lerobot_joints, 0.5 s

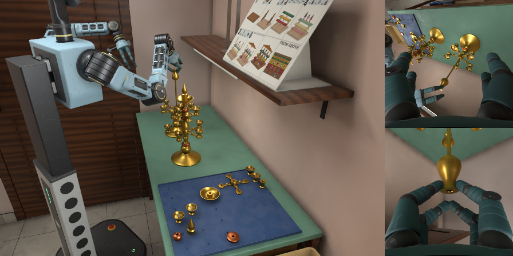R joints 50 -2 -29 90 18 -92 -78, 621 -4 399, 60 27 -76, -41 91 0, 16, tips 19 -15 131, 19 17 131, -19 5 128, -19 -5 128. L joints 116 67 -111 103 132 -72 -95, 460 201 420, -2 -59 -81, 56 66 -50, 112, tips 19 66 131, 19 -66 131, -19 -66 131, -19 66 131. Torso joints 850. Base. Camera -369 -1130 782, 63 63 -45, 71 -71 -1
{"right_j1.pos": 49.8, "right_j2.pos": -1.9, "right_j3.pos": -29.0, "right_j4.pos": 89.8, "right_j5.pos": 17.6, "right_j6.pos": -92.5, "right_j7.pos": -77.6, "right_grip.pos": 14, "right_thumb_x.pos": 18.7, "right_thumb_y.pos": -15.0, "right_thumb_z.pos": 130.5, "right_index_x.pos": 18.6, "right_index_y.pos": 16.9, "right_index_z.pos": 131.2, "right_middle_x.pos": -18.6, "right_middle_y.pos": 5.4, "right_middle_z.pos": 127.7, "right_ring_x.pos": -18.6, "right_ring_y.pos": -5.5, "right_ring_z.pos": 127.6, "left_j1.pos": 116.3, "left_j2.pos": 66.9, "left_j3.pos": -110.7, "left_j4.pos": 102.9, "left_j5.pos": 131.9, "left_j6.pos": -72.4, "left_j7.pos": -94.6, "left_grip.pos": 100, "left_thumb_x.pos": 18.6, "left_thumb_y.pos": 66.1, "left_thumb_z.pos": 131.0, "left_index_x.pos": 18.6, "left_index_y.pos": -66.1, "left_index_z.pos": 131.0, "left_middle_x.pos": -18.6, "left_middle_y.pos": -66.1, "left_middle_z.pos": 131.0, "left_ring_x.pos": -18.6, "left_ring_y.pos": 66.1, "left_ring_z.pos": 131.0, "t1.pos": 849.7, "forward.pos": 0.0, "left.pos": 0.0, "turn_left.pos": 0.0}

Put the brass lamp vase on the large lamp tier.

{"right_j1.pos": 39.5, "right_j2.pos": 0.5, "right_j3.pos": -31.5, "right_j4.pos": 88.6, "right_j5.pos": 14.5, "right_j6.pos": -81.1, "right_j7.pos": -78.4, "right_grip.pos": 1, "right_thumb_x.pos": 18.6, "right_thumb_y.pos": 0.9, "right_thumb_z.pos": 124.3, "right_index_x.pos": 18.6, "right_index_y.pos": -10.0, "right_index_z.pos": 118.2, "right_middle_x.pos": -18.6, "right_middle_y.pos": -7.8, "right_middle_z.pos": 120.5, "right_ring_x.pos": -18.6, "right_ring_y.pos": 9.0, "right_ring_z.pos": 119.8, "left_j1.pos": 116.2, "left_j2.pos": 66.9, "left_j3.pos": -110.8, "left_j4.pos": 102.9, "left_j5.pos": 131.8, "left_j6.pos": -72.3, "left_j7.pos": -94.7, "left_grip.pos": 100, "left_thumb_x.pos": 18.6, "left_thumb_y.pos": 66.1, "left_thumb_z.pos": 131.0, "left_index_x.pos": 18.6, "left_index_y.pos": -66.1, "left_index_z.pos": 131.0, "left_middle_x.pos": -18.6, "left_middle_y.pos": -66.1, "left_middle_z.pos": 131.0, "left_ring_x.pos": -18.6, "left_ring_y.pos": 66.1, "left_ring_z.pos": 131.0, "t1.pos": 850.6, "forward.pos": -0.1, "left.pos": -0.1, "turn_left.pos": 0.0}
